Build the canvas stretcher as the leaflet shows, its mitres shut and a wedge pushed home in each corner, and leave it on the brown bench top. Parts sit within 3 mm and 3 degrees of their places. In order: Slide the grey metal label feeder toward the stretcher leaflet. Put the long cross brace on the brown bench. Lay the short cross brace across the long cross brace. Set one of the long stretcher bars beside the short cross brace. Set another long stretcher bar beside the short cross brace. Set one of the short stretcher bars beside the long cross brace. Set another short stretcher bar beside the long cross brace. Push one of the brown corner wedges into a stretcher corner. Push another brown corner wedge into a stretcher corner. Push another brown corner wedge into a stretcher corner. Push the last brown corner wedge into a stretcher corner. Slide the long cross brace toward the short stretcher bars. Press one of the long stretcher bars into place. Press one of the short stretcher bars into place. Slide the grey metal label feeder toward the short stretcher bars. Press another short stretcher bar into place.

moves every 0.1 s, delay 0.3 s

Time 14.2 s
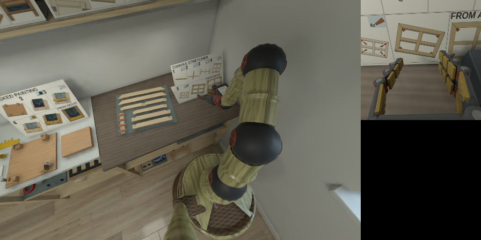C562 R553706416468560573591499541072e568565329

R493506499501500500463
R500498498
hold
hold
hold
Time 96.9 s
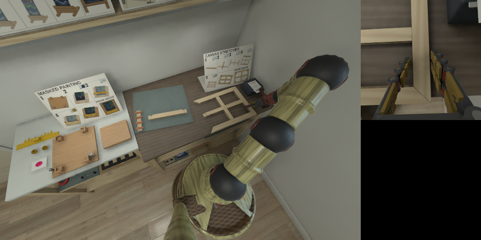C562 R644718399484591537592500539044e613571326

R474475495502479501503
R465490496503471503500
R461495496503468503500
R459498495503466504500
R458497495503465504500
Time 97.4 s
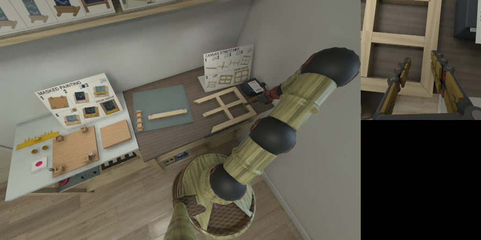C562 R638705398477591535583499555044e609563322

R457498494502465504500
R457498495501465504500
R457498495501466505500
R458497496501466505500
R457498496501466505500
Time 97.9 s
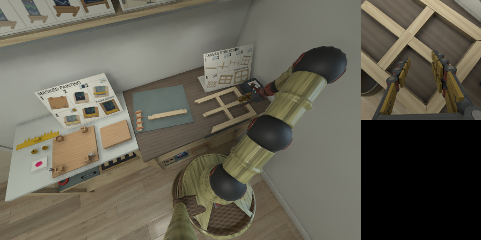C562 R618705396456588518539500592047e605565326

R457497496500466505500
R456498496499466505500
R456497496499466504500
R456497497499466504500
R455497496498466504500
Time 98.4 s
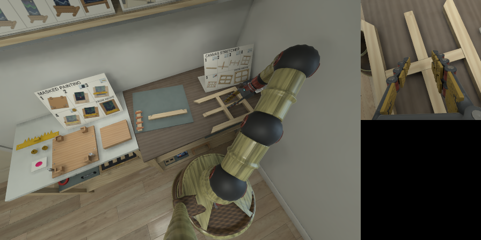C562 R597705394447584489480500598047e598570336

R455498496497466504500
R455498496497466503500
R455497496497467503500
R454498495497467503500
R454498494497466502500
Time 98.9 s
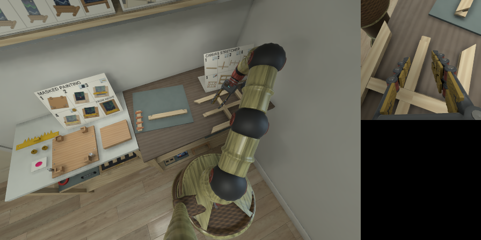C562 R575704393458580457429501570047e582576347

R453498494496466501500
R453497494496466501500
R453498494496467501500
R453498493496467501500
R453498492496467500500
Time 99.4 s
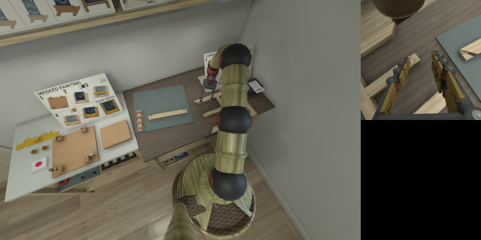C562 R552704390489575435402501518047e559581354

R453497492496466499500
R454498492496466498500
R454498491496466498500
R455498492497467498500
R456498491498467498500
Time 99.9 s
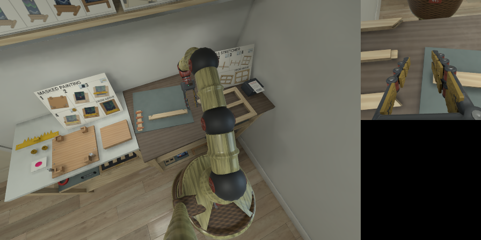C562 R529703387529571435408500460047e531585354

R456498490498466498500
R456498490498466498500
R456498490498466497500
R458498489498467496500
R459498489499466496500
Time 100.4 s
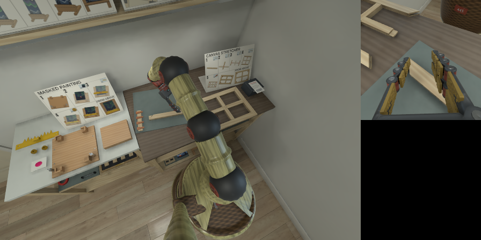C562 R506703383564566460446500416047e504587344

R460498490500466497500
R462500490500468497500
R470510492500476498500
R481518495500485499500
R492515498500493500500
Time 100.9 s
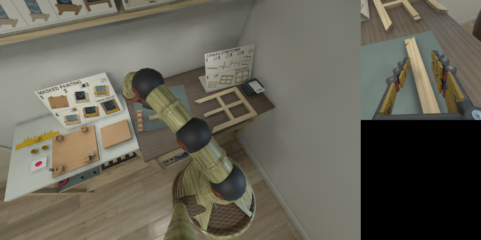C562 R485703379580560502503500400047e484585327

hold
R501499499
hold
hold
hold
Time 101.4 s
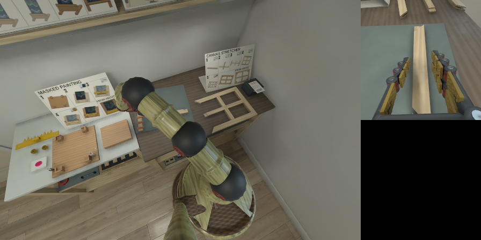C562 R477708377579558518522500402047e476588320

hold
R503498500
hold
R503498500
hold
hold
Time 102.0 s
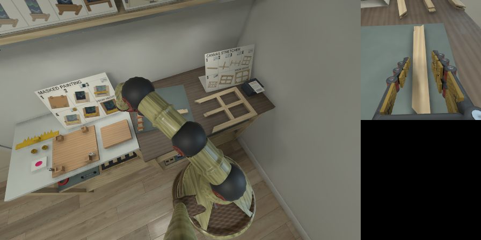C562 R478708377579559518522500402047e476588320

hold
R499502500
R497505501
R497508501500499500500
R498509500
R501511499
R501511499
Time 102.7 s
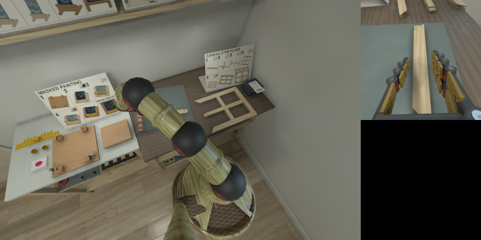C562 R477710378579559517522500402047e475589321

R501507500
R501503499
hold
R502499499
hold
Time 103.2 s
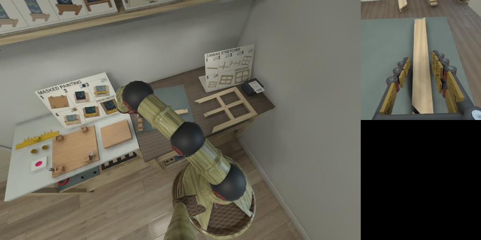C562 R476715378579558518522500403047e474594321

R501499500500500500477
hold
hold
hold
hold
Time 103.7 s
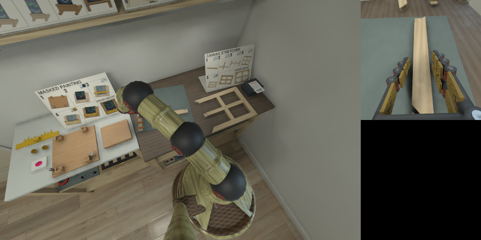C562 R476716378579558518522500403047e474594322

R501498499
hold
hold
hold
hold
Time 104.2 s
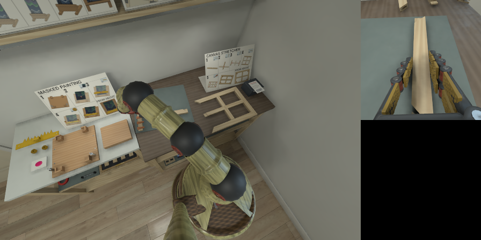C562 R476716378579558518522500403035e474594322

R503481499
R508467500500502500500
R523467502500513501500
R540482503500525500500
R551494506500532499500
R554498507499533499500
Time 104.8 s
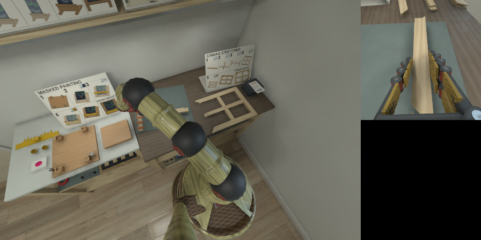C562 R478708378579559517521500402035e476589321

R555499506500532499500
R555498505500532499500
R556498503500532499500
R556498504500532499500
R556497505500532499500
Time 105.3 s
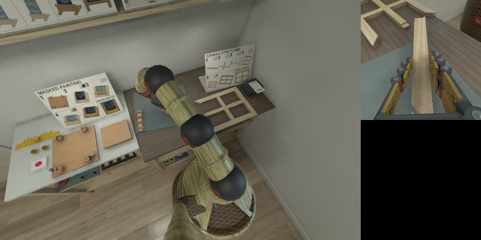C562 R503706381577559474468500405035e491590336

R556498504500532500500
R557499504500531500500
R554501503500529499500
R540510502500521499500
R523518500500511499500
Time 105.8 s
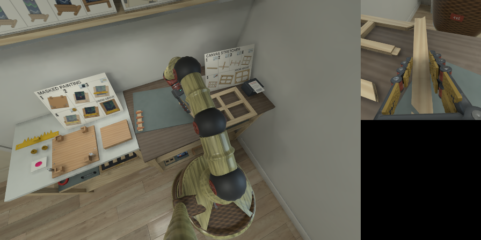C562 R530706383550558436422500438035e517593352

R508516498500504499500
hold
hold
hold
R501498499
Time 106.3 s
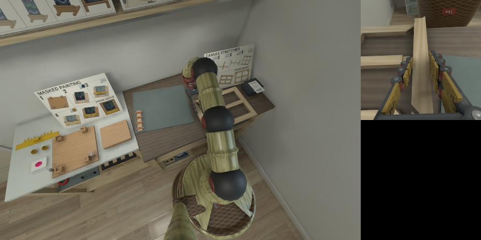C562 R544712384532557425408500461035e534600359

R500499500
R498500501
R497501500
R496501500
R497502500501500501500
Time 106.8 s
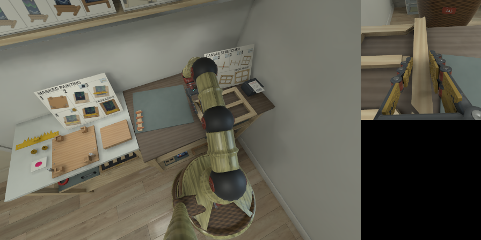C562 R544712384532558425408500460035e534599360

R498502500
R500502499
R500503499
R501504499
R501504499
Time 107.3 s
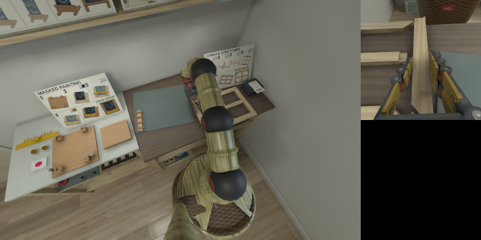C562 R542714385532559426408500460035e533601360

R501503499
R500503499
R501503499
R501502499
R501501499
